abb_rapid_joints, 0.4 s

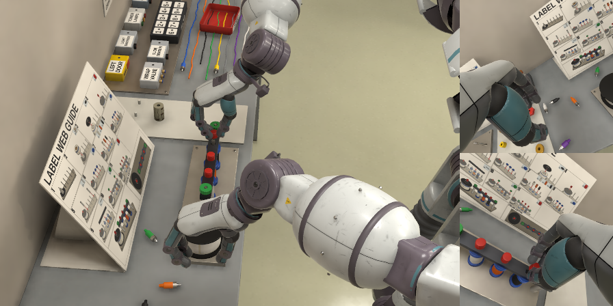R joints 103 40 -113 127 39 -75 101, 563 -54 994, 0 1 -100, 100 0 0, 7, tips 22 42 154, 33 69 154, 9 71 155. L joints 85 88 -83 129 55 -57 52, 535 404 1074, 0 -1 -100, -100 -1 0, 44, tips 21 -26 153, 30 -90 155, 6 -90 154. Torso joints 551. Base. Camera 438 1240 2088, 5 -74 -67, -100 -8 2
T_ROB_R: MoveAbsJ [102.8,39.7,-113.3,127.3,39.0,-75.0,101.1], vmax, fine, tool0;
T_ROB_R: g_MoveTo 7.3;
T_ROB_R: Set_thumb [21.9,42.0,153.6];
T_ROB_R: Set_index [33.3,68.9,154.2];
T_ROB_R: Set_middle [8.5,70.6,155.2];
T_ROB_L: MoveAbsJ [84.7,88.4,-83.5,129.4,55.1,-56.6,52.1], vmax, fine, tool0;
T_ROB_L: g_MoveTo 43.9;
T_ROB_L: Set_thumb [21.5,-25.9,153.1];
T_ROB_L: Set_index [30.0,-90.2,154.5];
T_ROB_L: Set_middle [6.0,-90.2,154.5];
Set_torso [551.4];
Set_base [0.0,0.0,0.0];

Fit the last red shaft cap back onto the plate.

T_ROB_R: MoveAbsJ [102.5,39.7,-113.4,127.2,38.6,-74.8,101.2], vmax, fine, tool0;
T_ROB_R: g_MoveTo 0.0;
T_ROB_R: Set_thumb [22.4,61.0,147.4];
T_ROB_R: Set_index [31.8,61.0,151.1];
T_ROB_R: Set_middle [8.2,60.2,150.3];
T_ROB_L: MoveAbsJ [84.7,88.4,-83.5,129.4,55.1,-56.7,52.2], vmax, fine, tool0;
T_ROB_L: Set_thumb [21.6,-25.1,153.0];
T_ROB_L: Set_index [30.0,-89.7,154.5];
T_ROB_L: Set_middle [6.1,-90.2,154.4];
